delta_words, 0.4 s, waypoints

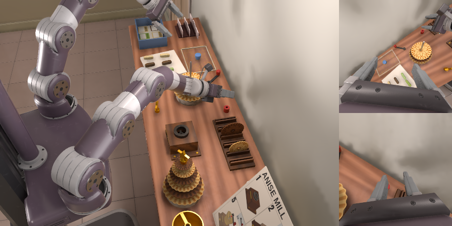R 210 927 964, 81 51 28, 55 -52 -65, 43. L -4 736 1194, 64 77 1, -46 39 -79, 94. Base. Camera 1035, -2 73 68, 100 3 0

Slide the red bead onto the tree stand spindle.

R right 2 down 30 away 1 tipaway 18 cw 10 tipleft 15 L right 0 B500500500
